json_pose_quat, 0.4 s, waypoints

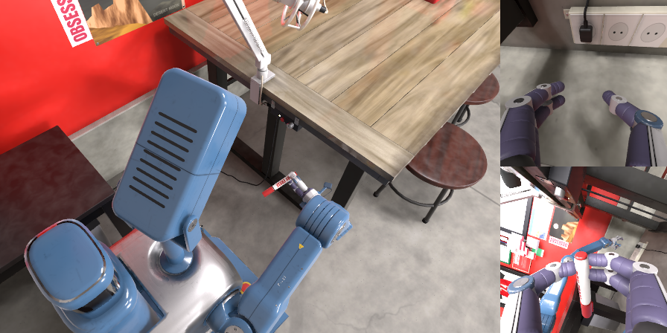R 542 27 555, 9 99 10, 38 6 -92, 11, tips 0 -16 129, 12 12 129, -12 12 129. L 565 738 244, 16 66 -74, -99 11 -12, 56, tips 0 37 145, 12 -36 147, -12 -36 147. Camera -26 -311 1491, 43 40 -81, 71 -70 3
{"right": {"position": [0.542, 0.027, 0.555], "rotation": [0.722, -0.663, -0.097, -0.175], "gripper": 0.011, "thumb": [0.000, -0.016, 0.129], "index": [0.012, 0.012, 0.129], "middle": [-0.012, 0.012, 0.129]}, "left": {"position": [0.565, 0.738, 0.244], "rotation": [0.305, -0.639, 0.678, 0.197], "gripper": 0.056, "thumb": [0.000, 0.037, 0.145], "index": [0.012, -0.036, 0.147], "middle": [-0.012, -0.036, 0.147]}}

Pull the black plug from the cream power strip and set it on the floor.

{"right": {"position": [0.542, 0.027, 0.470], "gripper": 0.000, "thumb": [0.000, 0.003, 0.116], "index": [0.012, -0.004, 0.119], "middle": [-0.012, -0.004, 0.119]}, "left": {"position": [0.566, 0.738, 0.159], "thumb": [0.000, 0.037, 0.146]}}
